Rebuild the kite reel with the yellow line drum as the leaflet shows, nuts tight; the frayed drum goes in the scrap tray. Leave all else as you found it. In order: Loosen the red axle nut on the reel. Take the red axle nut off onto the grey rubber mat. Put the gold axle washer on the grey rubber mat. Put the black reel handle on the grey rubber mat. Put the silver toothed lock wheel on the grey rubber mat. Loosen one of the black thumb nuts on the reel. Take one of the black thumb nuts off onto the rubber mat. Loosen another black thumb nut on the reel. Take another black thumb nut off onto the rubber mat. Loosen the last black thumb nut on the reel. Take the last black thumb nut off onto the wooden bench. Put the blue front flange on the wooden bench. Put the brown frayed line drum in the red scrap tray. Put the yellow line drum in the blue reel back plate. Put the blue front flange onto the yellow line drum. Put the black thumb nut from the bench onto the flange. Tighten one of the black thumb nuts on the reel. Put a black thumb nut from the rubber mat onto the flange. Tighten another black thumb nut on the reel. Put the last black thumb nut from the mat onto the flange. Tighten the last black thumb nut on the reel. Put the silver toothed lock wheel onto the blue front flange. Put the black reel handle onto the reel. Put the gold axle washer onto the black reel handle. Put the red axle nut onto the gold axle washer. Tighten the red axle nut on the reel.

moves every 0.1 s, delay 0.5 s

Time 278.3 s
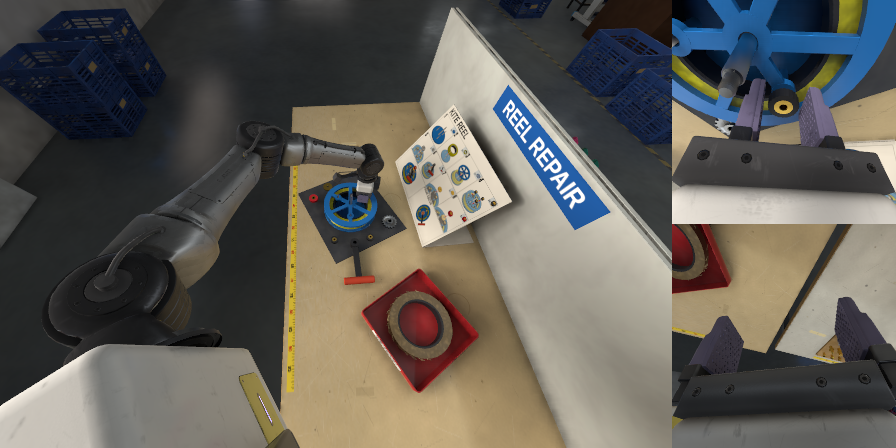C560 R599597201500600500561500421094e593559120 L526670375500600500497500600036e456591350 E552560

L500500500500439500500
L500501500500439500500e500500500
L500500500500439500500
L501499500500439500500
L500500500500439500500
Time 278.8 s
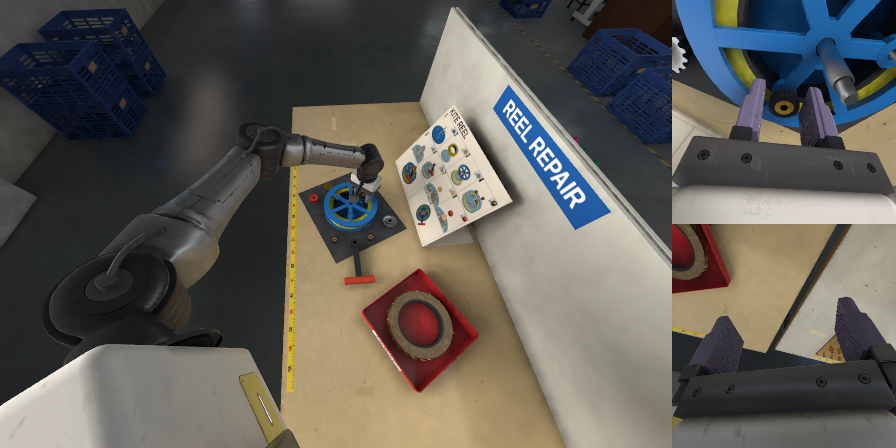C560 R599597201500600500561500421094e593559120 L526670375500600500409500542036e456591350 E552560

L499500500500438500500e499501500
L499500500500443500500
L500500500500464500500
L500500500500486500500
hold
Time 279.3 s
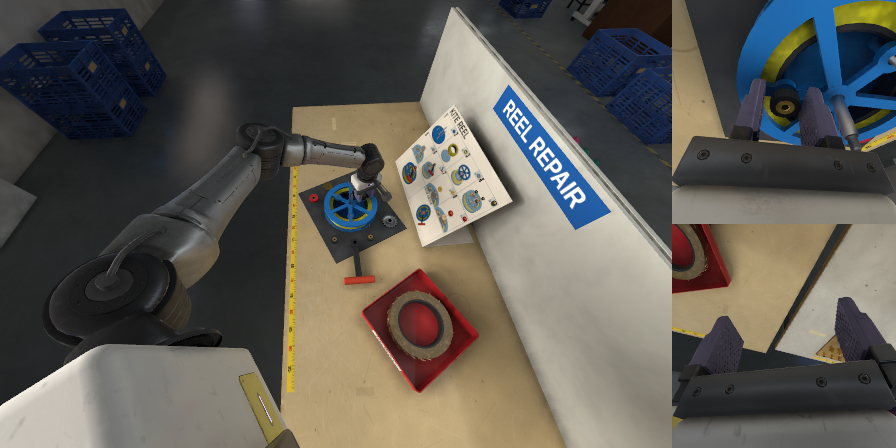C560 R599597201500600500561500421094e593559120 L526670375500600500415500447036e456592349 E552560

L500500500500500500500
L500500500500500500463
hold
hold
hold
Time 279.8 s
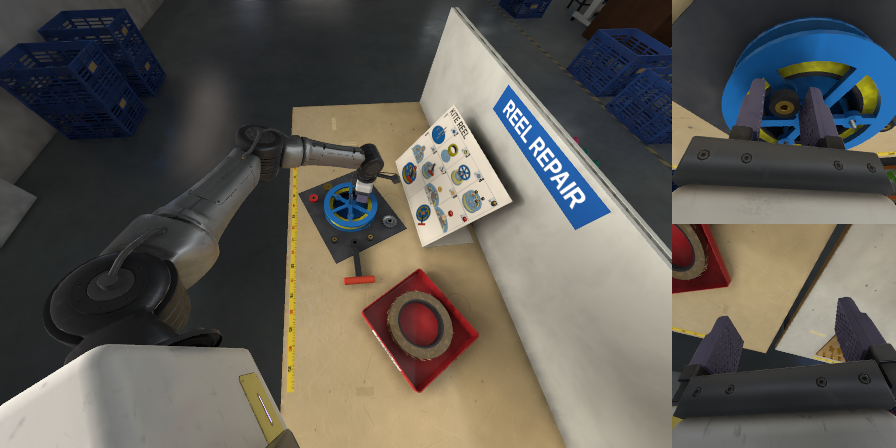C560 R599597201500600500561500421094e593559120 L526670375500600500476500403036e455593349 E552560

hold
hold
L500500500500504500500
L500500500500524500500
L500500500500547500500e502496501
L500500500500558500500
